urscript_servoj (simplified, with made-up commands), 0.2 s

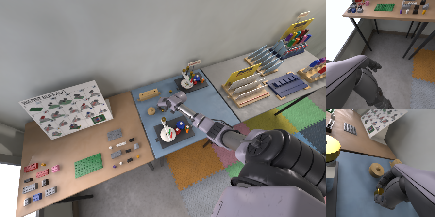R joints 9 25 70 43 -47 -32, 499 -440 23, 0 0 -100, 97 25 0, 13, tips 15 32 124, 22 60 125, 5 61 125, -11 40 62, -27 38 56. L joints -62 26 133 20 -56 35, 77 288 92, -41 -34 -84, -86 -17 49, 96, tips 15 12 123, 26 -105 124, 5 -106 125, -16 -106 122, -40 -102 103. Torso joints 580. Base. Head -53 60. Camera 200 -53 895, 30 -40 -87, -80 -60 0
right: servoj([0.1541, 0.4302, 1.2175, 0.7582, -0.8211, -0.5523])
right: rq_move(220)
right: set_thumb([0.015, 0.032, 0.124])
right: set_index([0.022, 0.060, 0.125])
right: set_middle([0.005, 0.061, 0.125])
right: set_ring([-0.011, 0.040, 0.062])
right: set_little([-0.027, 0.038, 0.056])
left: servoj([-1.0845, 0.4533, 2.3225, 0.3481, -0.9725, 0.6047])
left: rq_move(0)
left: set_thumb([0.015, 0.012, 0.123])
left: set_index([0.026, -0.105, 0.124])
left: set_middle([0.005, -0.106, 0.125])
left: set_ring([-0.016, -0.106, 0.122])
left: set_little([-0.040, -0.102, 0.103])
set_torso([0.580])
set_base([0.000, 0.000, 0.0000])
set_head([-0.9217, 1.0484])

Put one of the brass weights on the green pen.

right: servoj([0.0660, 0.4702, 1.4164, 0.7193, -0.8911, -0.4197])
right: rq_move(255)
right: set_thumb([0.016, 0.041, 0.121])
right: set_index([0.022, 0.056, 0.124])
right: set_middle([0.005, 0.055, 0.123])
right: set_ring([-0.011, 0.040, 0.059])
right: set_little([-0.027, 0.038, 0.054])
set_base([0.000, 0.000, -0.0001])
